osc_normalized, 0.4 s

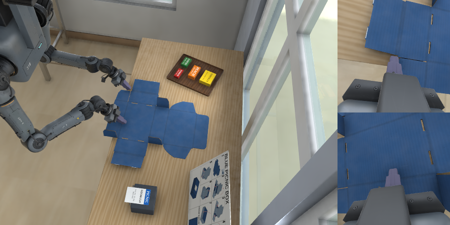R 488 -24 801, 59 8 -81, 0 -99 -10, 0. L 458 228 798, 58 0 -82, 0 -100 0, 0. Base. Camera 834 -971 2324, -5 57 -82, 99 16 4

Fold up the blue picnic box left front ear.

[0.000, 0.000, 0.000, 0.000, 0.000, 0.000, 1.00, 0.000, -0.053, 0.016, 0.000, 0.000, 0.000, 0.99, 0.000, 0.000, 0.000]
